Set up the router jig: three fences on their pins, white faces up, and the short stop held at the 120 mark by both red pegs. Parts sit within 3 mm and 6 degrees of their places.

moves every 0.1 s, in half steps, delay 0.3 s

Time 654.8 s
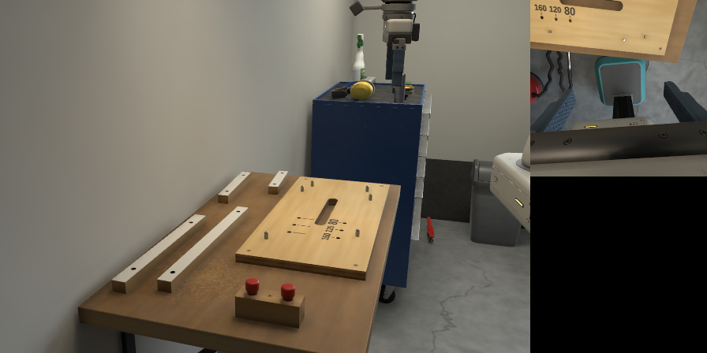C518 R569537531500600500511500599110e654440519

hold
B503500501
B512500504
B523500508
B533500513
B540501518
B544501522
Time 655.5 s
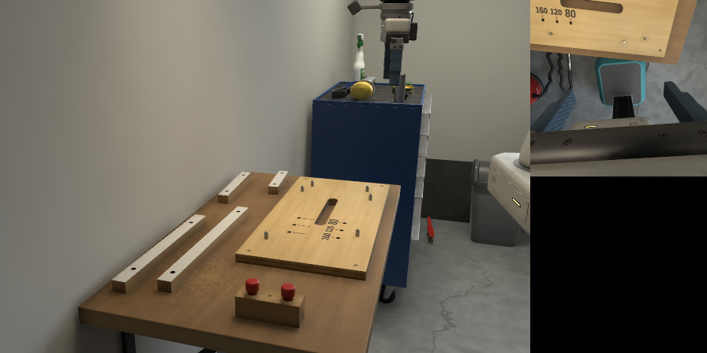C518 R567537532499600500511500599110e652440520

B544501522
B539501520
B532502517
B521502513
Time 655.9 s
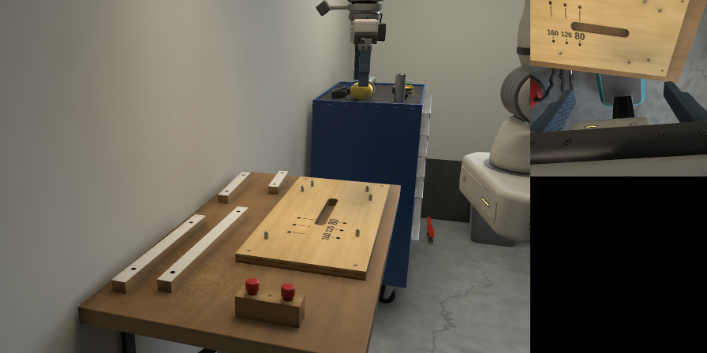C518 R549537530500600500508500600110e637440521

B510503505
hold
hold
hold
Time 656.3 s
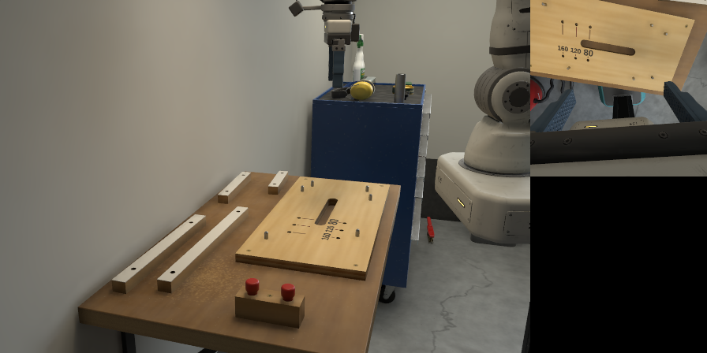C518 R537537527500600500504500600110e623440521

hold
R486516494500490500460 B500500500
R469532488500480500460
R451550484500470500460
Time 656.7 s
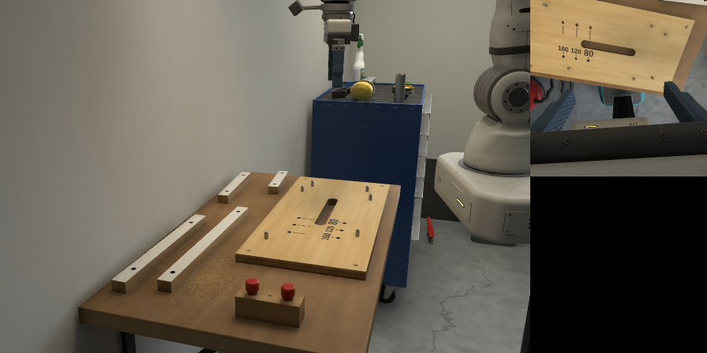C518 R537537527500600500504500600110e623440521

R445558481500464500460
R444562479500462500460
R441562479500462500460
R440564478500462500500
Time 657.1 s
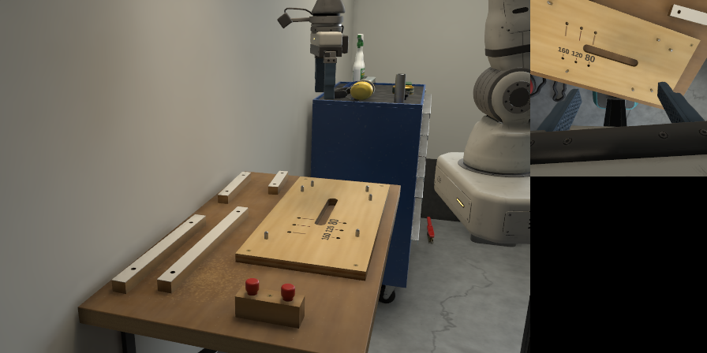C518 R531543525500600500492500600095e615441521

R440562478499462501500
R442562478499462501500
R442562478500460500500
R440564478500460500500
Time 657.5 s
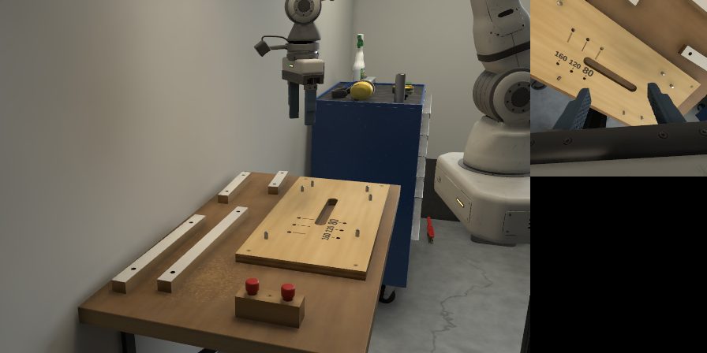C518 R519556521501600500464500593070e597445521

R440562478499462501500
R441562479499462501500
R441562479501462501500
R441562479501462501500
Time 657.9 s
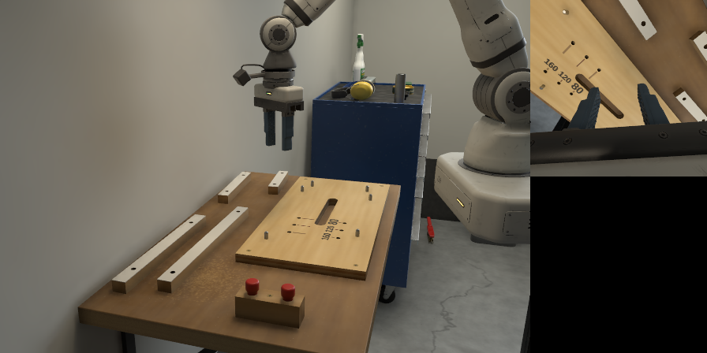C518 R506571515501600500437501577046e580452519

R442562478500462500500
R444562479499462501500
R444560479499464501500
R452550482499468501500
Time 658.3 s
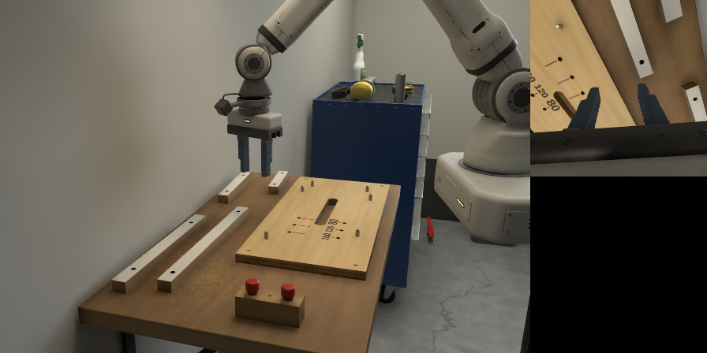C518 R493584511501600500418500557046e565462516

R462538487500476500500
R480520494501486501500
hold
hold
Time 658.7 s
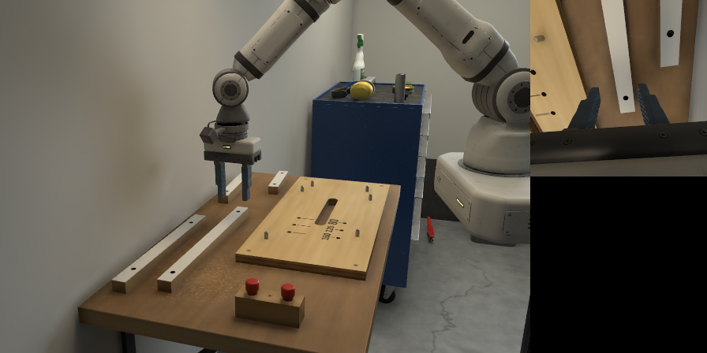C518 R483596507501600500406501535046e553474514

hold
R500500500
hold
R500508500
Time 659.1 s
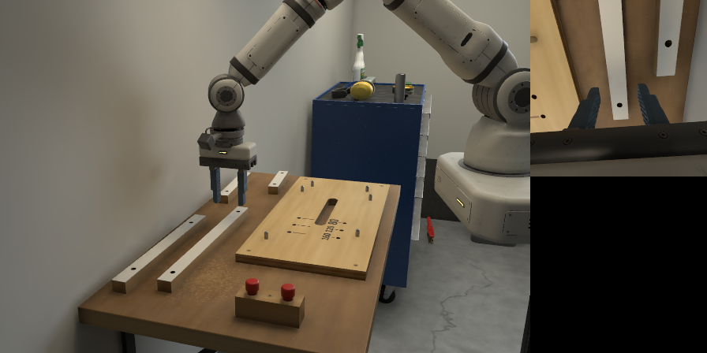C518 R481598506500600500405500531046e551477513

R503524500
R503540500499502501500
R503548500
R501546501
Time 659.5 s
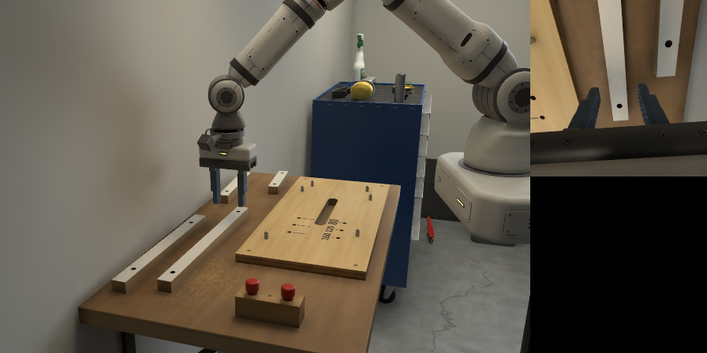C518 R481599506500600500405500532046e551477513

R500538500
R500524500
hold
hold
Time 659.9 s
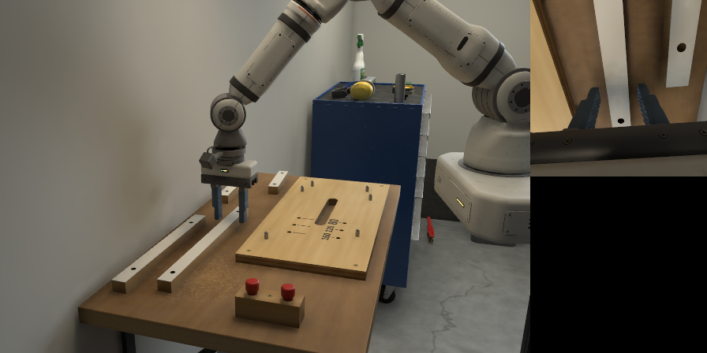C518 R482609506500600500405500532046e547482513

hold
R500500500500500500460
R500500500500500500460
R500500500500500500460
R500498500500500500460
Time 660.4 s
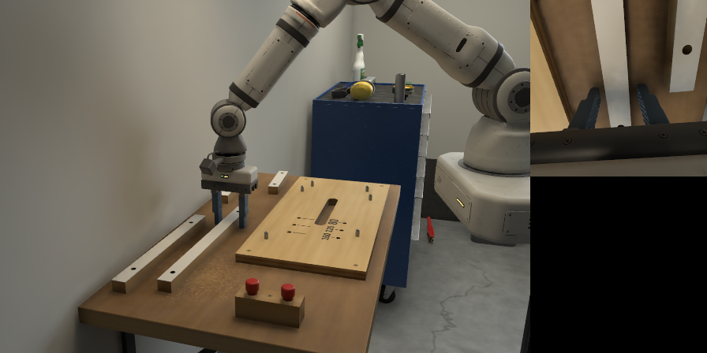C518 R482611506500600500405500532046e546484513

R500498500500500500467
hold
hold
hold
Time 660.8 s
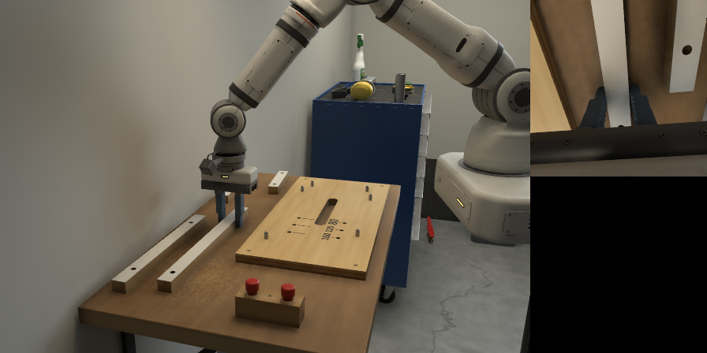C518 R482611506500600500405500532028e546484513

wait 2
R501478501
R504458504
R518440516
R536438532499498499500
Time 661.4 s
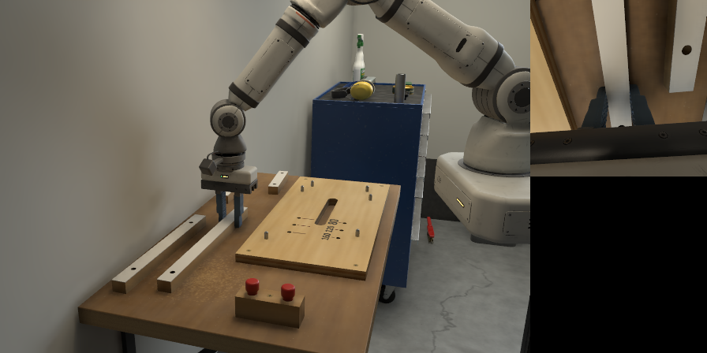C518 R482610506500600500405500532025e546484513

R554452550
R568474565
R575492572
R577500573500498500500
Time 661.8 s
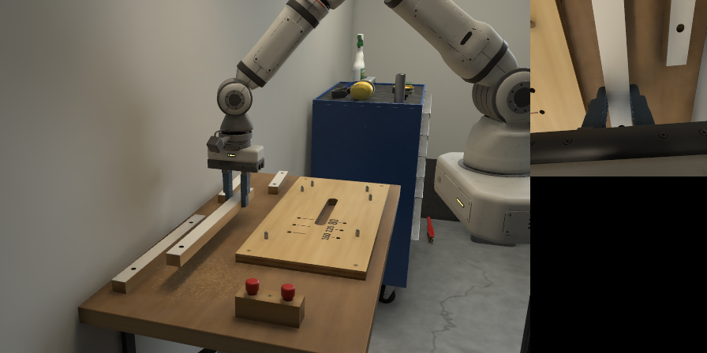C518 R486599511500600500405500531025e552476515

R578502575
R577502573
R573502566
R566502559
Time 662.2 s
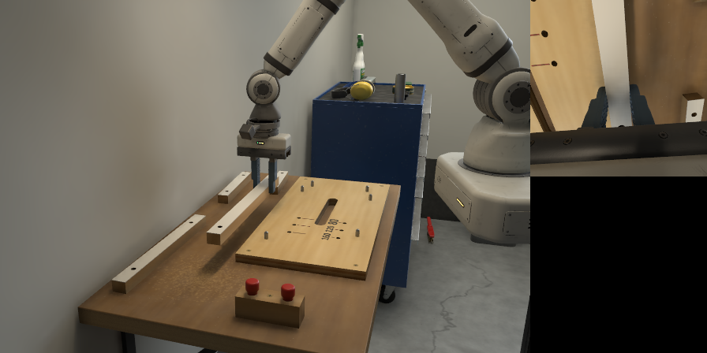C518 R502597526500600500405500531025e560467523

R552502547500498500500
R538500536
R518500519
R506500506
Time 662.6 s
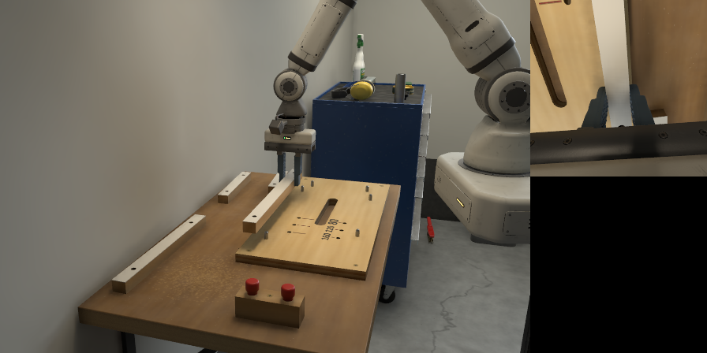C518 R516598539500600500405500530025e567461531

hold
hold
R503506500
R504514501
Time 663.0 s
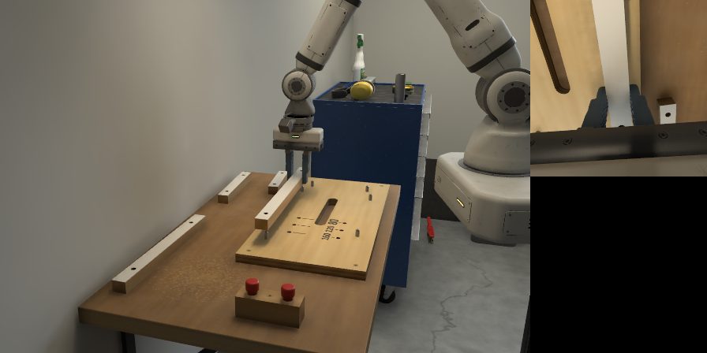C518 R519598543500600500405500530025e569460533

R503518500
R500516500
R500516500499502501500
R500518500
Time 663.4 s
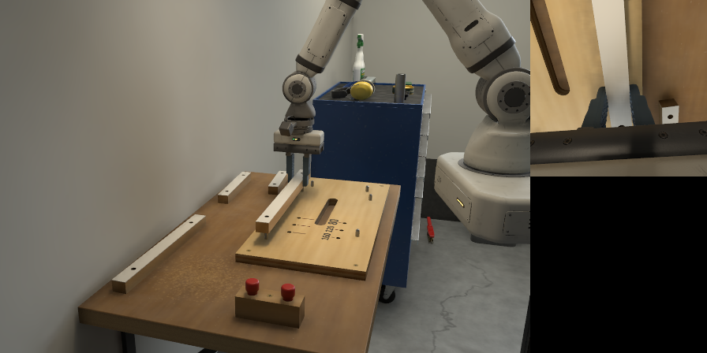C518 R520600543500600500405500530025e568461534

R500522500
R500522500500500500500
R500514500
hold
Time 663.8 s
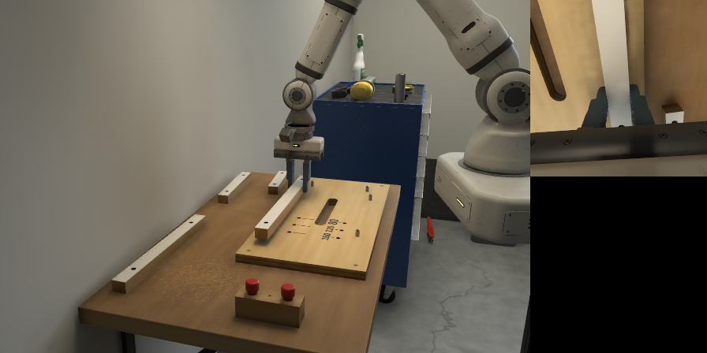C518 R520604543500600499405500531025e566463534

R500504500
hold
R500504500500500500521
hold
hold
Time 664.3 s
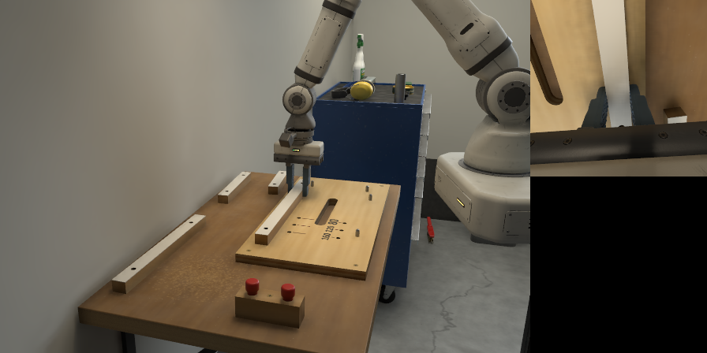C518 R520606543500600500405500530025e564465535

hold
hold
hold
R500496500
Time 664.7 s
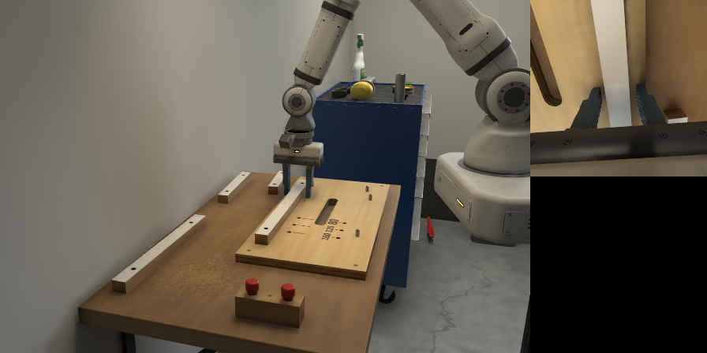C518 R520607543500600500405500530046e563465535

R500478500
R496458496
R480448480501500501500
R460452461503500506500
R436472442503500509500
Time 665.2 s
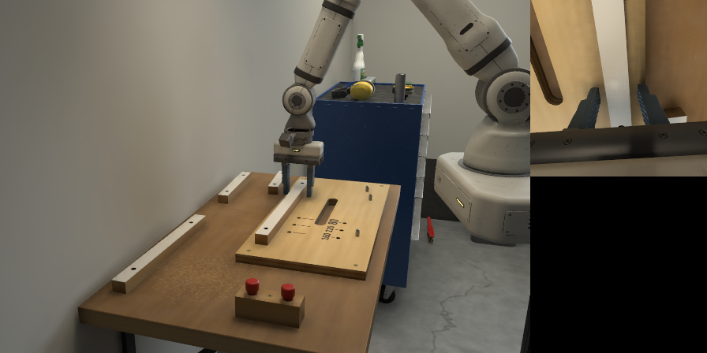C518 R520605543500600500405500530046e564464534

R422490431503500509500
R418502427504502510500
R416502425503502511500
R418500427503500511500
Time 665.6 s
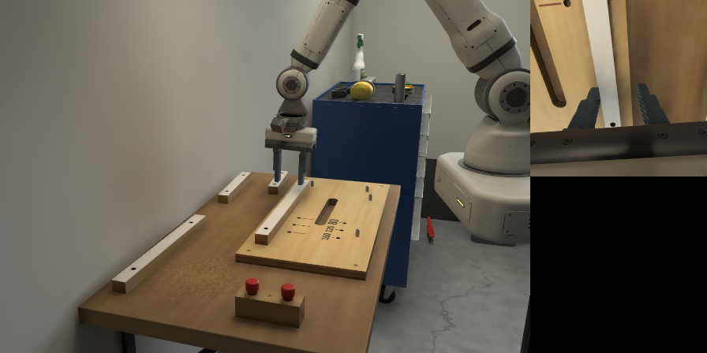C518 R514596538497600501405497530046e568460529

R418500427503500511500
R418502427503500511500
R418502427503500511500
R418500427503502511500
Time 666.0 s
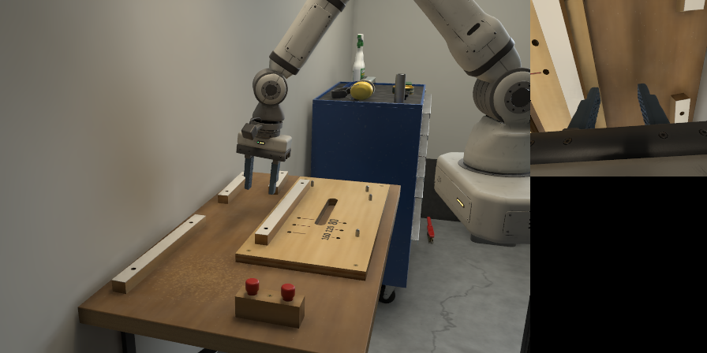C518 R495596520489599504406489531046e561466520

R418500427503502511500
R425500431504500510500
R432500438504500510500
R444500451503500509500
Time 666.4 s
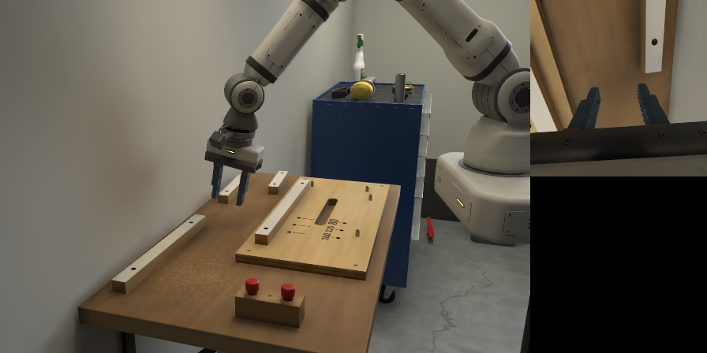C518 R478597505482598506407481531046e555473511

R460500464501500507500
R479500481
hold
hold
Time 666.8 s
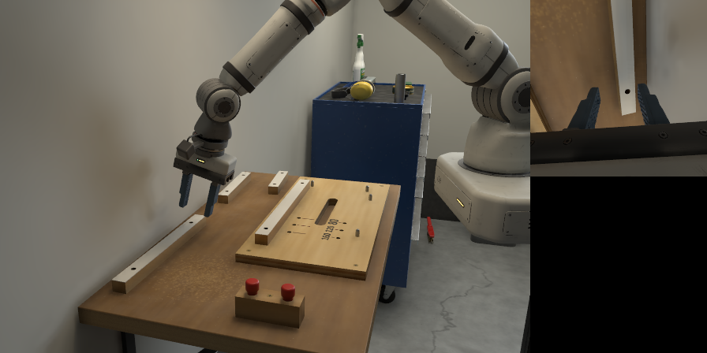C518 R464597492476597509408474531046e549481503

hold
hold
R496514501499500499500
R491532503497500497500
R489546505499500496500
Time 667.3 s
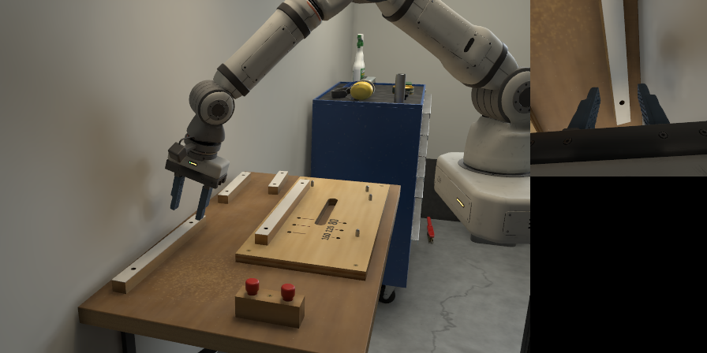C518 R461597489474596509409473531046e548483502

R487548504499500496500
R490542504
R494530503
R497516503
